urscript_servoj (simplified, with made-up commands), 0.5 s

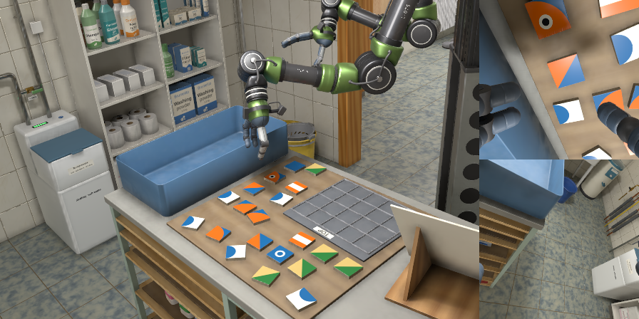R joints 17 -17 129 44 -111 0, 446 -162 228, 73 46 -50, 68 -45 57, 126, tips 0 -75 146, 12 74 147, -12 74 147. L joints 10 14 91 -41 -106 -82, 539 377 133, 12 4 -99, -44 90 -1, 62, tips 0 40 139, 12 -39 140, -12 -39 140. Torso joints 816. Base. Camera 306 1659 815, 19 -86 -48, -98 -16 -10
right: servoj([0.2993, -0.2893, 2.2445, 0.7694, -1.9309, -0.0027])
right: rq_move(0)
right: set_thumb([0.000, -0.075, 0.146])
right: set_index([0.012, 0.074, 0.147])
right: set_middle([-0.012, 0.074, 0.147])
left: servoj([0.1767, 0.2464, 1.5863, -0.7207, -1.8511, -1.4390])
left: rq_move(130)
left: set_thumb([0.000, 0.040, 0.139])
left: set_index([0.012, -0.039, 0.140])
left: set_middle([-0.012, -0.039, 0.140])
set_torso([0.816])
set_base([0.000, 0.000, 0.0000])

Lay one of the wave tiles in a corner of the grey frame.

left: servoj([0.2997, 0.3222, 1.2792, -0.4991, -1.0652, -2.3282])
set_base([0.000, 0.000, -0.0003])
